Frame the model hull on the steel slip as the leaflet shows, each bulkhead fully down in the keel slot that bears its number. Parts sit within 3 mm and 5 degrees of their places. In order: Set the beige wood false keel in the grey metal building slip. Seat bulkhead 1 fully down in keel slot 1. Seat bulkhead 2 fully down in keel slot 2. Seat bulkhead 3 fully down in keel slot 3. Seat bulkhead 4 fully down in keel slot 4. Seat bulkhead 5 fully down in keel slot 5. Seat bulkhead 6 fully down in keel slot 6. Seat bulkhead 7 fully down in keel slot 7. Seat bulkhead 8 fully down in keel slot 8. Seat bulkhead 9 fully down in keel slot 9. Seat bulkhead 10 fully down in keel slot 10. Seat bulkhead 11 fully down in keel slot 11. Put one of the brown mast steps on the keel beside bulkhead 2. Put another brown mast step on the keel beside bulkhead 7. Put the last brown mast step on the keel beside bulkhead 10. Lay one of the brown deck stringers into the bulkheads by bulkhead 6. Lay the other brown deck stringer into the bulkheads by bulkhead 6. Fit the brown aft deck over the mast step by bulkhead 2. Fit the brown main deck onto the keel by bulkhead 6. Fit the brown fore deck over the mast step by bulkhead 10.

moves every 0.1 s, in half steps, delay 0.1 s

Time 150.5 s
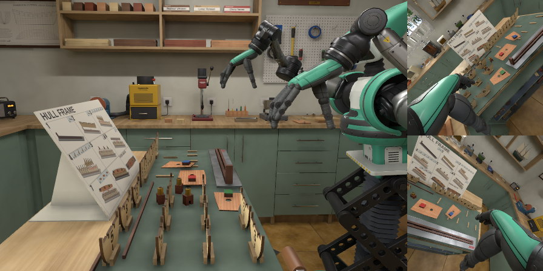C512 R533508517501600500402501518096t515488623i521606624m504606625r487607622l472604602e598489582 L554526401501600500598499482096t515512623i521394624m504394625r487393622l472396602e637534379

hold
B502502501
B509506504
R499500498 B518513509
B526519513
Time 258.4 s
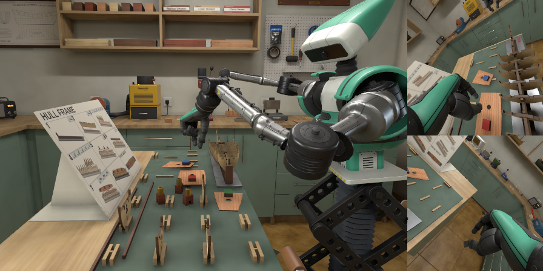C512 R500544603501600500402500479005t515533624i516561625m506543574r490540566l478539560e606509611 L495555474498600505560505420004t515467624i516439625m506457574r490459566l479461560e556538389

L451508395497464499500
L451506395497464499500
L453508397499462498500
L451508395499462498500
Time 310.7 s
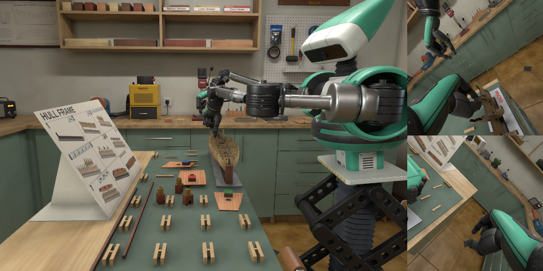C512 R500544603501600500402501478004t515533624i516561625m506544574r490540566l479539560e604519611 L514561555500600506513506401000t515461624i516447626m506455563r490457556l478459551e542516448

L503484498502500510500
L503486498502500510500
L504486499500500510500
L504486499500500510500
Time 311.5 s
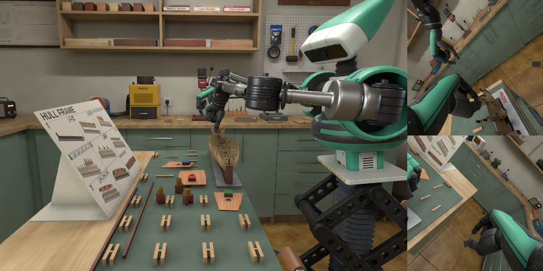C512 R500544603501600500402501478004t515533624i516561625m506544574r490540566l479539560e604518611 L515556555487599508512509401000t515461624i516447626m506455563r490457556l478459551e541511445

hold
hold
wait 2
L500500500
L500502500499502498500
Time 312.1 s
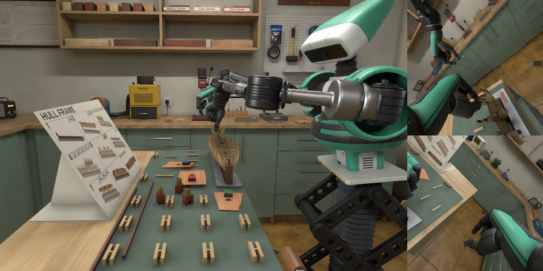C512 R500544603501600500402501478004t515533624i516561625m506544574r490540566l479539560e604518611 L515556555486599508512509401000t515461624i516447626m506455563r490457556l478459551e541511445

L501504502498504497500
L501504502499506496500
L500506500
L499508498e500498500
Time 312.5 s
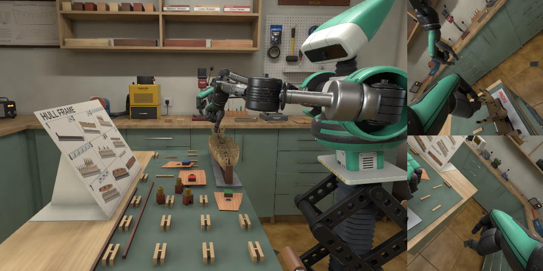C512 R500544603501600500402501478004t515533624i516561625m506544574r490540566l479539560e604518611 L515556555489599508509509401000t515461624i516447626m506455563r490457556l478459551e541512446

L499510498
L500508500t502488496
L502510499
L502508499
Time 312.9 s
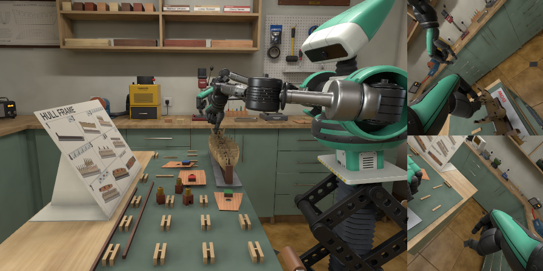C512 R500544603501600500402501478004t515533624i516561625m506544574r490540566l479539560e604518611 L515558555489599508509509401000t515462624i516447626m506455563r490457556l478459551e542512446

L500508500
L500508500
L500510500
L500510500
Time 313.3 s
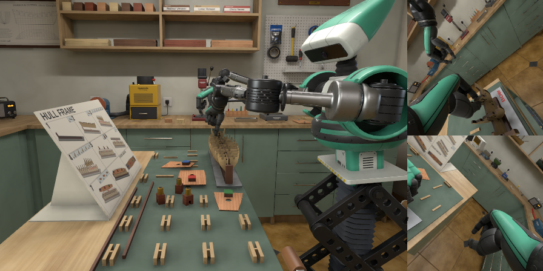C512 R500544603501600500402501478004t515533624i516561625m506544574r490540566l479539560e604518611 L515560555489599508509509401000t515462624i516447626m506455563r490457556l478459551e541513446

L500508500
hold
hold
hold
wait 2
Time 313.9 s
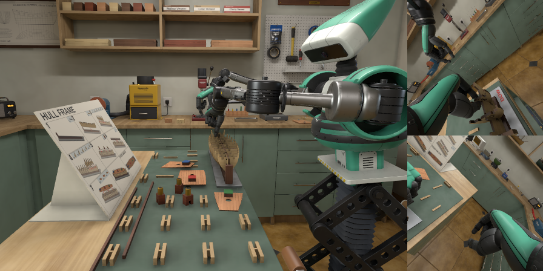C512 R500544603501600500402501478004t515533624i516561625m506544574r490540566l479539560e604518611 L515562555489599508509509401000t515462624i516447626m506455563r490457556l478459551e541514446

hold
Lt501494498i501507497
Lt499500500i500501500
Lt500501500i500499500
Lt500502500i500499500
Lt501502500i500498500
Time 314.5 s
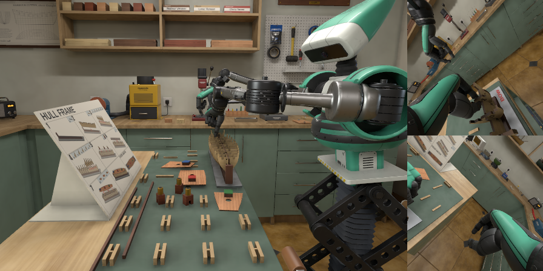C512 R500544603501600500402501478004t515533624i516561625m506544574r490540566l479539560e604518611 L515562555489599508509509401000t515464624i516446626m506455563r490457556l478459551e541514446

Lt500502499i499494500
Lt500504500i498488500m500501504r500502504l500501502
Lt500504500i498487498m500502507r500501503l501502505
Lt500502500i499495498m500501507r500502507l500501504
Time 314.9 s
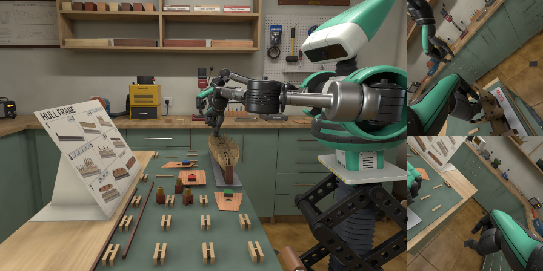C512 R500544603501600500402501478004t515533624i516561625m506544574r490540566l479539560e604518611 L515562555489599508509509401006t515468624i515439626m506456567r490458559l478460554e541514446

Lt500499500i500500499m500499504r500500504
Li500502501m500499503r500500503l500500502
L500496500m500500502r500500502
L502490499i500501500m500500502r500500502l501500502
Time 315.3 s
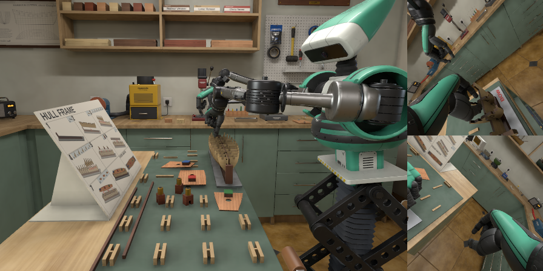C512 R500544603501600500402501478004t515533624i516561625m506544574r490540566l479539560e604518611 L515562555489599508509509401006t515468624i515438626m506455571r490459563l478460557e541514446

L502484499499502498500m500500502r500500502
L499478498497502495500l500500502
L496476501491506487500m500501501r500501501
L496476501489508484500m500501501r500501501
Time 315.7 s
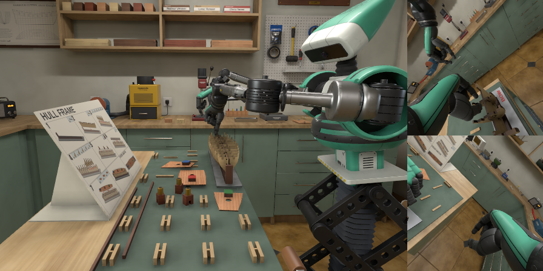C512 R500544603501600500402501478004t515533624i516561625m506544574r490540566l479539560e604518611 L515558555493600505508506400005t515467624i515439625m506456574r490459565l478460559e542513448

L498480501489508484500l501501501
L500486500492504488500
L500494500
L499498498
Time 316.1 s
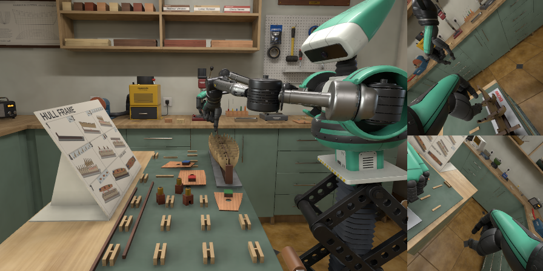C512 R500544603501600500402501478004t515533624i516561625m506544574r490540566l479539560e604518611 L515555555501600499504499400005t515467624i515439625m506457574r490460566l479461560e543513453

hold
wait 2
L500496493500498500500t500506500i499494500
L498492480500496500500
L491490452500490500500i500496500
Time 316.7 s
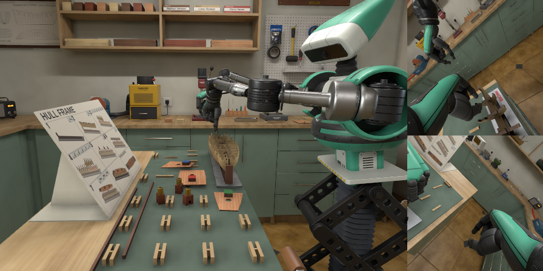C512 R500544603501600500402501478004t515533624i516561625m506544574r490540566l479539560e604518611 L515555555501600499504499400007t515469624i515438625m506457574r490460566l479461560e543513453

L487490429500482500500e483484419
L481494406500476500500e484480399
L482496393500474500500e490484390
L479500386500474500500e497488387
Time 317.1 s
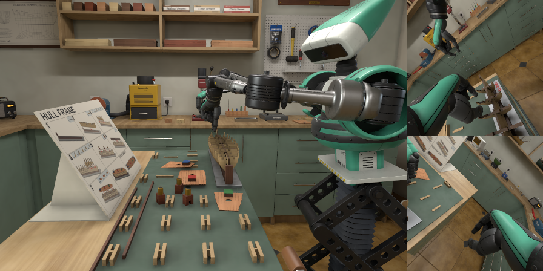C512 R500544603501600500402501478004t515533624i516561625m506544574r490540566l479539560e604518611 L512553542501600500515500401013t515473624i515434625m506457574r490460566l479461560e540510438

L479500386500474500500e507488391
L479498386499472498500e515490395
L480498387499472498500e521494400
L480500387499472498500e528496403
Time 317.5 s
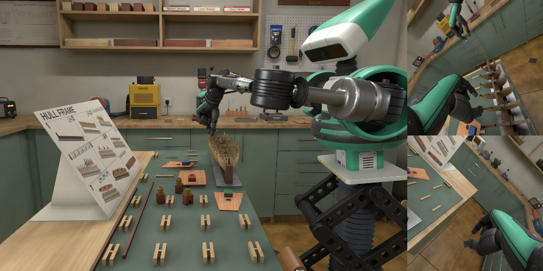C512 R500544603501600500402501478004t515533624i516561625m506544574r490540566l479539560e604518611 L508553520500600500533500406013t515473624i515434625m506457574r490460566l479461560e541508416

L477500387499474498500e532496410
L479500386499474498500e537498413
L479506386499472498500e541504418
L480508387500472500500e546506422
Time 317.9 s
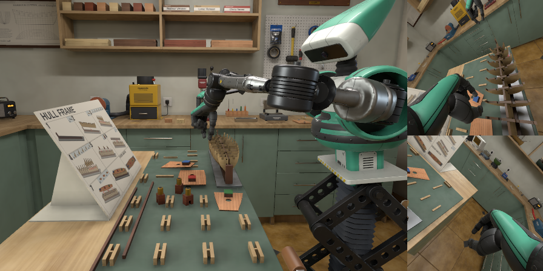C512 R500544603501600500402501478004t515533624i516561625m506544574r490540566l479539560e604518611 L504553497501600500551500414013t515473624i515434625m506457574r490460566l479461560e548507397

L478514388498474501500e547508428
L480516390497474499500e549508434
L480520387499474498500e549512441
L480518387499472498500
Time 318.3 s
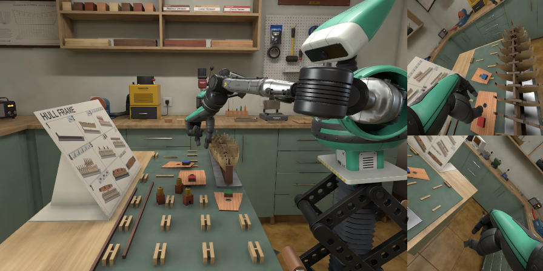C512 R500544603501600500402501478004t515533624i516561625m506544574r490540566l479539560e604518611 L499556472500600500568500426013t515473624i515434625m506457574r490460566l479461560e560509379

L480520387500472500500
L481520389500474500500
L480520390500474500500
L480518390499474498500
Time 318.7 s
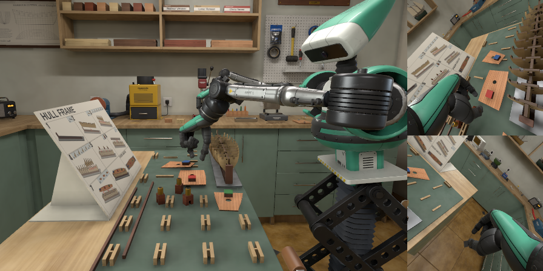C512 R500544603501600500402501478004t515533624i516561625m506544574r490540566l479539560e604518611 L496560453500600501579500439013t515473624i515434625m506457574r490460566l479461560e569512371

L480520394497474499500
L483522409498478501500e538504478
L488524430498482501500
L492520457500490500500
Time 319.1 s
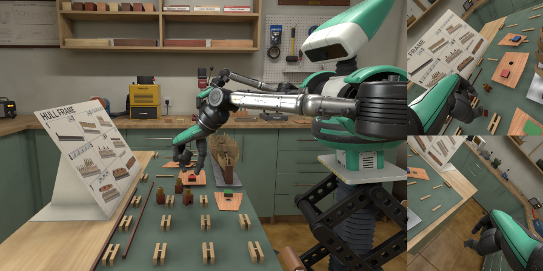C512 R500544603501600500402501478004t515533624i516561625m506544574r490540566l479539560e604518611 L492564432500600500588500453013t515473624i515434625m506457574r490460566l479461560e578515365

L497520478499494498500
hold
hold
hold
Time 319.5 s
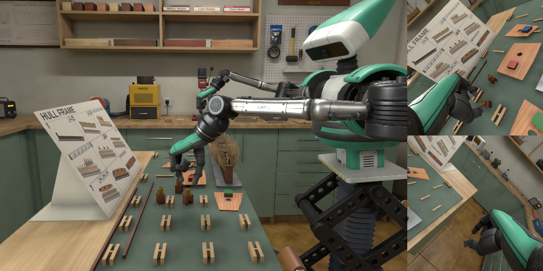C512 R500544603501600500402501478004t515533624i516561625m506544574r490540566l479539560e604517611 L491568426501600500591499458013t515473624i515434625m506457574r490460566l479461560e580515364

hold
hold
hold
L501502502
L501508502501502502500
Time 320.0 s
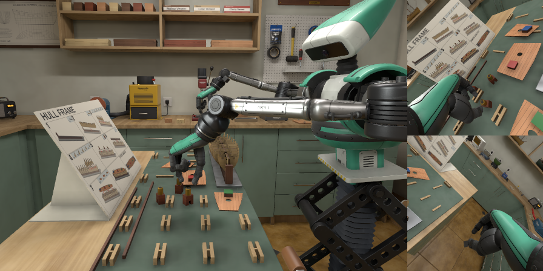C512 R500544603501600500402501478004t515533624i516561625m506544574r490540566l479539560e604517611 L491567426501600500591499458013t515473624i515434625m506457574r490460566l479461560e580515364

L501514502
L503520501
L503522501
L501524502
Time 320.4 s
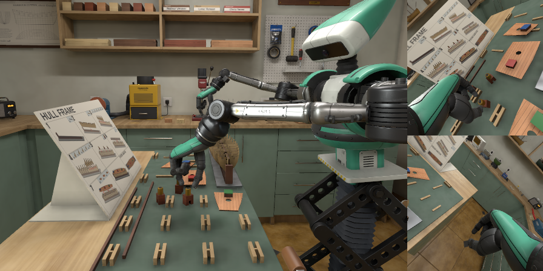C512 R500544603501600500402501478004t515533624i516561625m506544574r490540566l479539560e604517611 L491571427500600500590500457013t515473624i515434625m506457574r490460566l479461560e580516364

L500518500
L500512500
hold
L500502500
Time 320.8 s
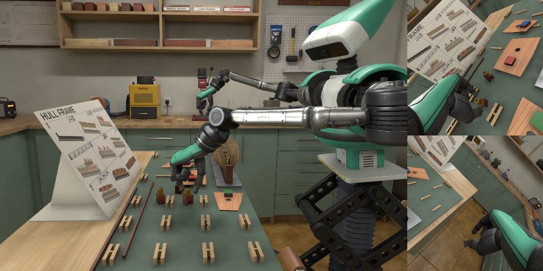C512 R500544603501600500402501478004t515533624i516561625m506544574r490540566l479539560e604517611 L491574427500600500590500457013t515473624i515434625m506457574r490460566l479461560e580517364

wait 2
Lt500496500i500504500
hold
Lt500496500i500504500
Lt500497500i500505500
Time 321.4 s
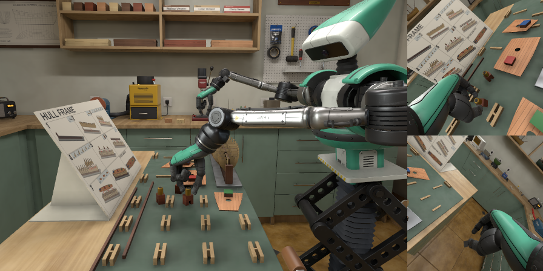C512 R500544603501600500402501478004t515533624i516561625m506544574r490540566l479539560e604517611 L491574427500600501590500457009t515470624i515437625m506457574r490460566l479461560e580517364

Lt500497500
Lt500497500i500505500
Lt500499500i500502500
Lt501496499i501506498m500500498r500500499l500499498
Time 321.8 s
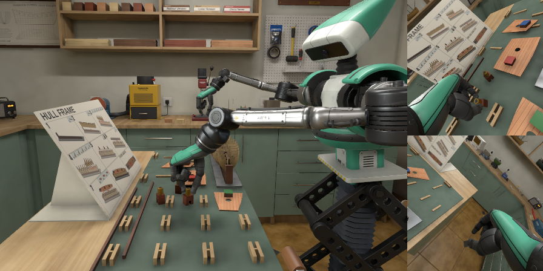C512 R500544603501600500402501478004t515533624i516561625m506544574r490540566l479539560e604517611 L491574427500600501590500457004t515468624i516440626m506457574r490460566l479461560e580517364

Lt501493498i502508497m500500497r500500497l501500497
Li501507497m500500497l501500497
L500496500t501490498i501508498m500500497r500500497l501500497
L501488502m500500497r500500497
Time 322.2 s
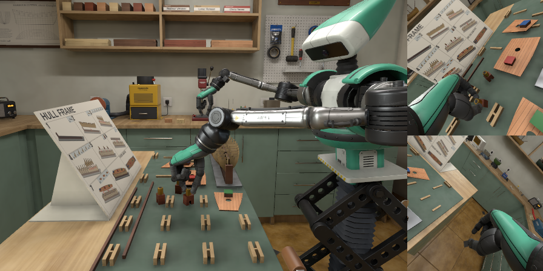C512 R500544603501600500402501478004t515533624i516561625m506544574r490540566l479539560e604517611 L491574427500600501590500457003t515468624i516442625m507456571r490460563l479461557e580517364

L506474508500504500500i501509497m500500497r500500497l500500498
L513460523500508500500m500500497r500500497l500500498
L524446542500514500500t501491497i502510497m500500497l500500498
L534438564500518500500m500500497r500499497l500499498
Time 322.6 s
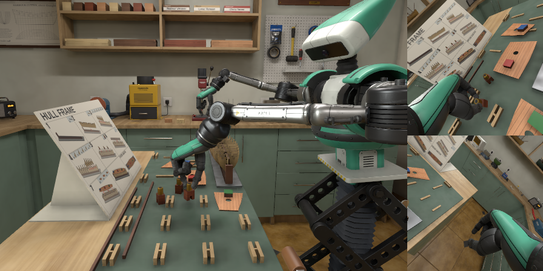C512 R500544603501600500402501478004t515533624i516561625m506544574r490540566l479539560e604517611 L492570428500600500589500455003t515467625i516442625m507456568r490460560l479461554e580516364

L545436578500524500500t501490497m500500497l500499498
L548438586500526500500i501510496m500500497
L550440589499528498500t501489497i502511496m500499498r499499499l500499499e471476518
L550440589499528498500i502511496
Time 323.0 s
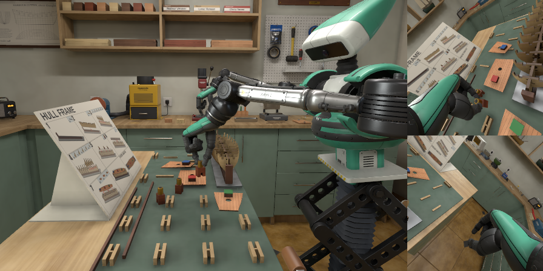C512 R500544603501600500402501478004t515533624i516561625m506544574r490540566l479539560e604517611 L501556445499600500580501440003t515467624i516442625m507456564r490459557l479460552e576512367

L551448591500528500500m500499499r500499499l500499499
L551458594500528500500i501511496r500499499
L552476596500528500500
L551490594500530500500e457482537
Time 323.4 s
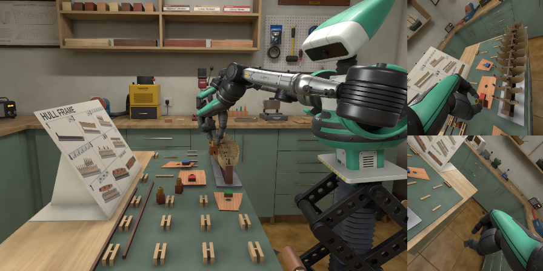C512 R500544603501600500402501478004t515533624i516561625m506544574r490540566l479539560e604518611 L511547463499600499567500426003t515467624i517442625m507455563r490458556l478458551e568508372

L544506581502526499500
L533514562502520499500
L522518538502512499500
L510514518500506500500
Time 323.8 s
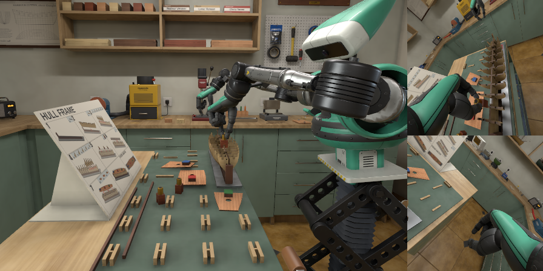C512 R500544603501600500402501478004t515533624i516561625m506544574r490540566l479539560e604517611 L519547477500600499555500417003t515467624i516442625m507455563r490458556l478458551e563507377

L502508503
L502504499
hold
hold
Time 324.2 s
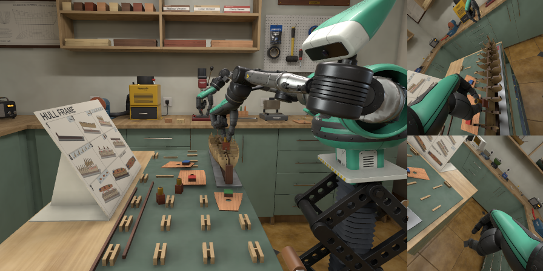C512 R500544603501600500402501478004t515533624i516561625m506544574r490540566l479539560e604517611 L520550479500600499553500415003t515467624i516442625m507455563r490458556l478458551e561507378

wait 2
L500502500500498500500
L501506502498496501500
L501512502498494501500
L501516502499494503500
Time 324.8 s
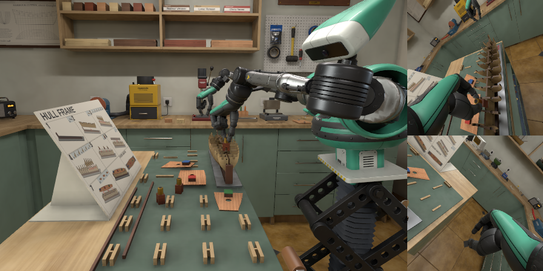C512 R500544603501600500402501478004t515533624i516561625m506544574r490540566l479539560e604517611 L520550479500600499554499416003t515467624i516442625m507455563r490458556l478458551e561507379

L501520502
L500522500
L500522500t502488496r500499500
L500518500
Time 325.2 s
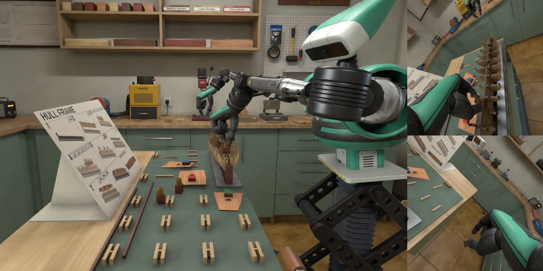C512 R500544603501600500402501478004t515533624i516561625m506544574r490540566l479539560e604517611 L520555479499600499556500417003t515467624i516442625m507455563r490458556l478458551e561509378

L500516500
L500516500
L502514499
L500510500
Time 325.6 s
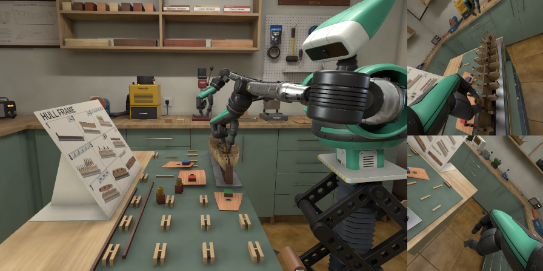C512 R500544603501600500402501478004t515533624i516561625m506544574r490540566l479539560e604517611 L520558479499600499556500417003t515466624i516442625m507455563r490457556l478458551e561511378

hold
L500502500
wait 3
Lt501494498i500505498
Lt500499500i500501500
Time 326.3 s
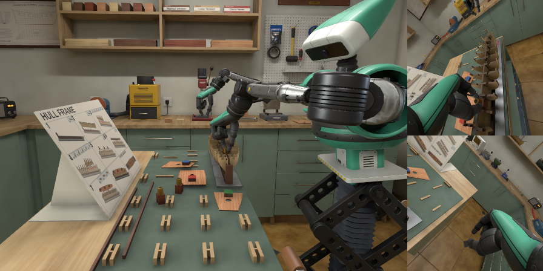C512 R500544603501600500402501478004t515533624i516561625m506544574r490540566l479539560e604517611 L520559479499600499556500417003t515466624i516442625m507455563r490457556l478458551e561511378

Lt500501500i500499500
Lt500502500i500499500
Lt500502500i500498500
Lt500503500i500497500
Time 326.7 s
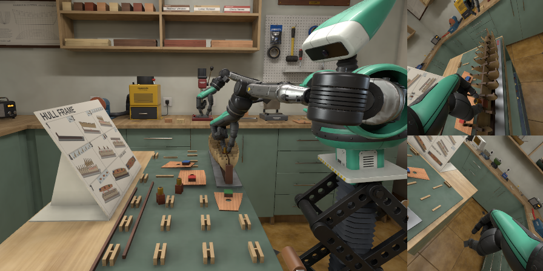C512 R500544603501600500402501478004t515533624i516561625m506544574r490540566l479539560e604517611 L520559479499600499556500417006t515468624i516440626m507455563r490457556l478458551e561511378

Lt500504500i499494500m500501504r500501502l500501503
Lt500503500r500502506
Lm500501508r500501505l501502506
Lm500500505l500501503
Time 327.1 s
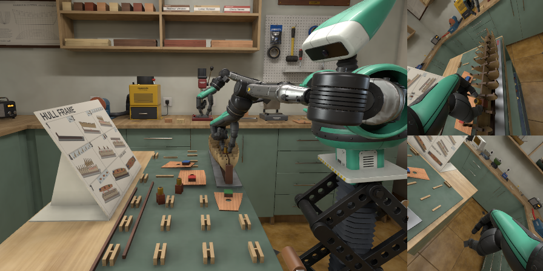C512 R500544603501600500402501478004t515533624i516561625m506544574r490540566l479539560e604517611 L520559479499600499556500417012t515472624i515434626m507456566r490459560l478460554e561511378

L500494500m499499504r500500502l500500503
L499484498m499500502r500500502l500500502
L492474491500502500500m500500502r500500502
L478468476499504498500m500500502r500500502l501500502
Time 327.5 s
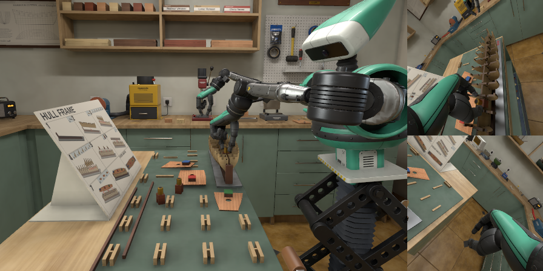C512 R500544603501600500402501478004t515533624i516561625m506544574r490540566l479539560e604517611 L520558479499600499556500417013t515472624i515434626m506456571r490459563l478460557e561510378

L461474454499510498500m500500502
L442486433500514500500r500501501
L430504420500518500500r500501501e521508481
L422514413500518500500m500500501r500501501
